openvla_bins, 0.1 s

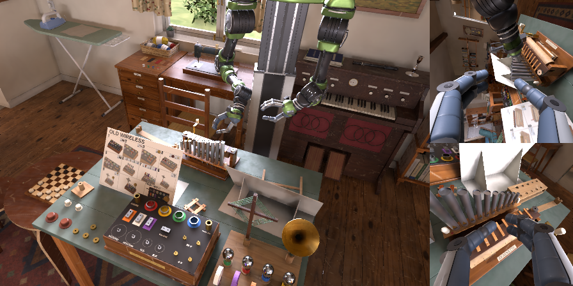R 12 -74 1518, -77 63 13, -52 -73 44, 15, tips 0 -17 145, 12 15 146, -12 16 147. L 245 -149 1407, -97 15 18, 24 72 65, 44, tips 0 31 145, 12 -31 147, -12 -30 147. Base. Camera 1133, 3 -77 -64

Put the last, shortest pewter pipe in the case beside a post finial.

done
